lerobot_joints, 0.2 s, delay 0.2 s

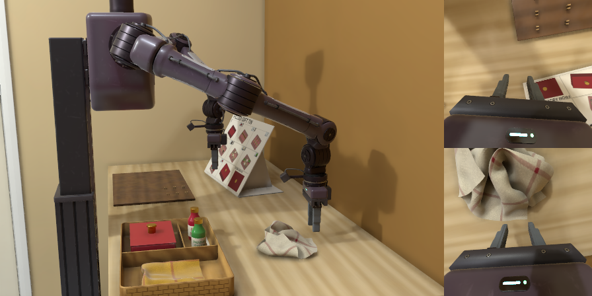R joints 64 28 -87 48 -67 -11 116, 569 -255 53, 0 0 -100, 15 99 0, 44. L joints 91 51 -123 115 -59 -13 136, 374 219 136, 0 0 -100, 25 97 0, 39. Torso joints 849. Base. Camera 5 -1583 573, 21 96 -20, 98 -22 -1
{"right_j1.pos": 63.8, "right_j2.pos": 27.8, "right_j3.pos": -86.7, "right_j4.pos": 47.9, "right_j5.pos": -67.2, "right_j6.pos": -10.8, "right_j7.pos": 116.0, "right_grip.pos": 40, "left_j1.pos": 91.4, "left_j2.pos": 51.1, "left_j3.pos": -123.5, "left_j4.pos": 115.4, "left_j5.pos": -59.5, "left_j6.pos": -12.8, "left_j7.pos": 136.0, "left_grip.pos": 35, "t1.pos": 849.3, "forward.pos": 0.0, "left.pos": 0.0, "turn_left.pos": 0.0}

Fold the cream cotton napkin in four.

{"right_j1.pos": 61.1, "right_j2.pos": 23.4, "right_j3.pos": -87.8, "right_j4.pos": 39.5, "right_j5.pos": -63.1, "right_j6.pos": -9.2, "right_j7.pos": 112.1, "right_grip.pos": 40, "left_j1.pos": 91.4, "left_j2.pos": 51.1, "left_j3.pos": -123.5, "left_j4.pos": 115.4, "left_j5.pos": -59.5, "left_j6.pos": -12.8, "left_j7.pos": 136.0, "left_grip.pos": 35, "t1.pos": 849.3, "forward.pos": -0.1, "left.pos": 0.0, "turn_left.pos": 0.0}
